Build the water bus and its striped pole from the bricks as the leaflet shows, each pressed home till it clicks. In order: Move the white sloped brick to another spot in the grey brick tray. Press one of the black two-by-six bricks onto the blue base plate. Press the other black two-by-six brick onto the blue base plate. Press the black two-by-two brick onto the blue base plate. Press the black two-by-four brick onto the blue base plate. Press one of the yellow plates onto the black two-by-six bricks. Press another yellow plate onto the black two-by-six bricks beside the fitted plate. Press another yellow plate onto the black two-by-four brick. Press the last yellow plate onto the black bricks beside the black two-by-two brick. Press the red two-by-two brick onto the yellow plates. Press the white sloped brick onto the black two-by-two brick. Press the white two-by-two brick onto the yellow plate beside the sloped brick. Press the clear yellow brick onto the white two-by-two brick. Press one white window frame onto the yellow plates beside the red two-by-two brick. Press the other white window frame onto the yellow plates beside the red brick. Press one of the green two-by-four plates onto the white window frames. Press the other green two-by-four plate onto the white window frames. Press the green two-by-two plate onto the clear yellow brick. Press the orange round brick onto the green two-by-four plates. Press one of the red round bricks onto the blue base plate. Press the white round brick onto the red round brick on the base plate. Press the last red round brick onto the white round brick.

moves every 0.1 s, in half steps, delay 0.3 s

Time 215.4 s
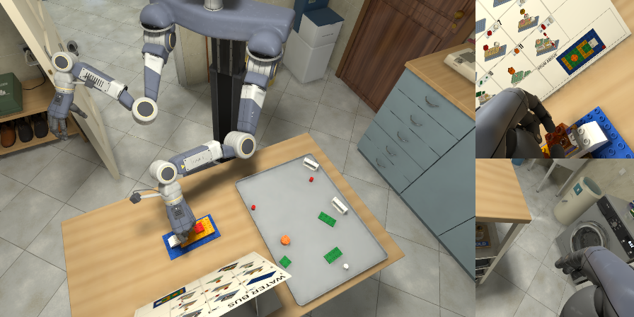C555 R348700421500600500465500406096t515488623i521606624m504606625r487607622l472604602e417685429 L458725328501600499455501589007t518469607i518438608m507456565r490458558l479459553e507693399

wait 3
L502502502498502500500
L502506502
L503508504498502500500
L503508504
L502512502
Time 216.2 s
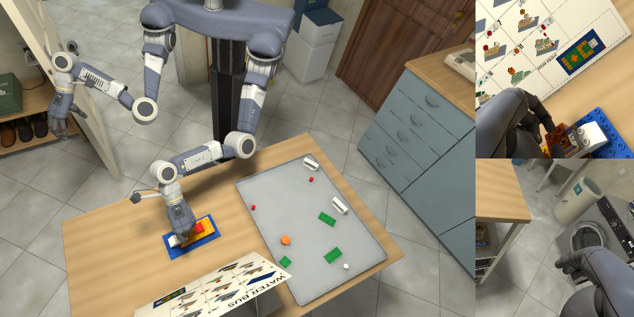C555 R348700421500600500465500406096t515488623i521606624m504606625r487607622l472604602e417685429 L458725328501600498456502590007t518469607i518438608m507456566r490458558l479460553e507693399

L502518502502500500500
L503520504506500497500
L503526506509500496500t500496499
L503522506500500500500t500495499i501506499m500499499r500500499l500499499
L503520506491500504500t500495499i501507499m500499498e518518507
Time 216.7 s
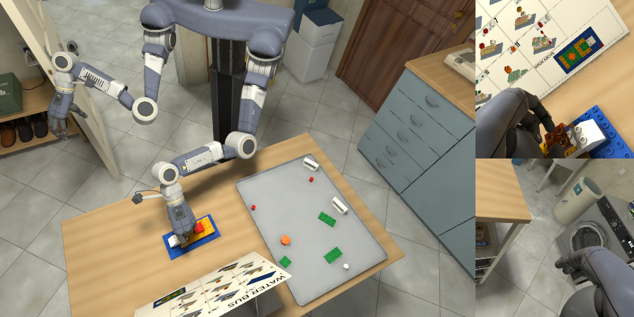C555 R348700421500600500465500406096t515488623i521606624m504606625r487607622l472604602e417685429 L458728328501600498457502590007t518469606i518437607m507456566r490458558l479460553e508695400

L503510504t500494498i501507498r500499498l500499498
L502500502504500499500t500493498i501508497
L502498500m500500499
hold
L503498504502500500500
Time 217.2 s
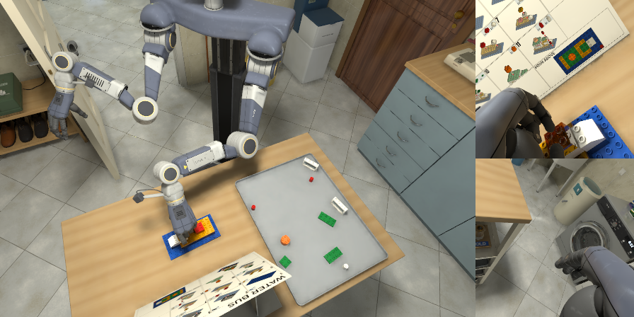C555 R348700421500600500465500406096t515488623i521606624m504606625r487607622l472604602e418685429 L458729328500600495457505590007t518469606i518437608m507455564r490458557l478459552e509695400

Lt500494497i501507497
Lt500496498i501505498
Lt500497499i500503499
Lt500499500i500501500
Lt500501500i500499500
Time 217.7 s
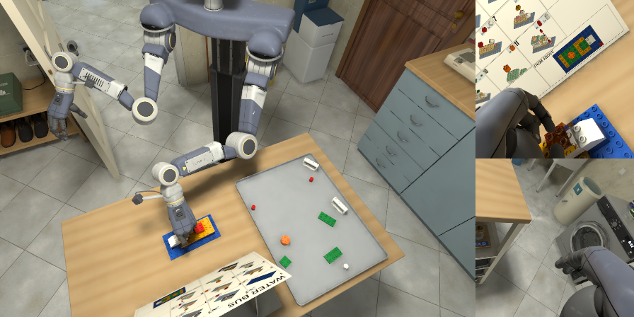C555 R348700421500600500465500406096t515488623i521606624m504606625r487607622l472604602e417685429 L458728328501600498457502590008t518469606i518437608m507455563r490457556l478458551e508694400

Lt500502500i500498500
Lt500504500i500496500
Lt499505501i499495500
Lt499511502i498487500m500501505r500501502l501502502
Lt497515507i497477508m500502507r500502506l501502506
L500500502t498520514i498480517m500502508r500501505l500501504
Lt500517515i500489515m500500506r500501503l500501503
Li501499507m500499504r500500502l500500502
Li500499502r500500502
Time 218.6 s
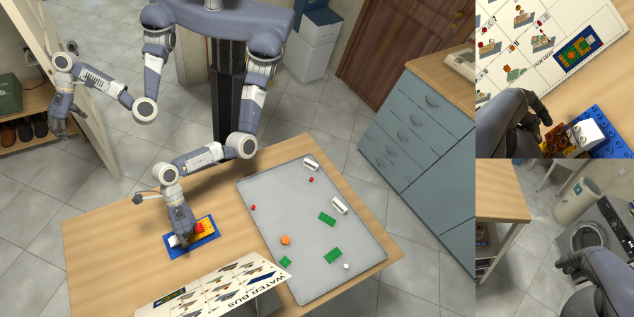C555 R348700421500600500465500406096t515488623i521606624m504606625r487607622l472604602e417685429 L458728328501600498457502590026t516481609i516422610m507456567r490458559l479460553e508694400

Lt500501501r500500502
L502498502m500500501r500500502l500500502
Lt499500500r500500502
L502492502t499500500
L505484503r500501501l501500501
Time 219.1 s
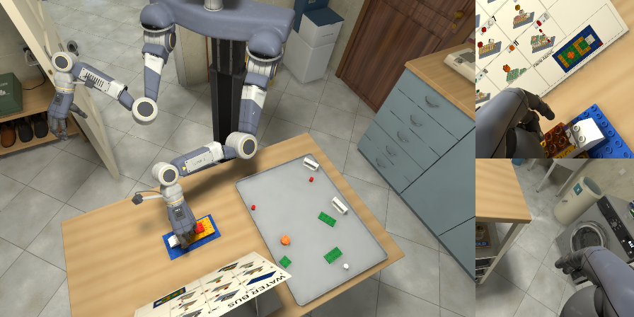C555 R348700421500600500465500406096t515488623i521606624m504606625r487607622l472604602e417685429 L458729328501600498457502590050t516497624i515409625m507456574r490459563l478460557e508694400

L520476506r500501501
L536474509500498500500
L558480516
L577488520500498500500
L596496523500496500500
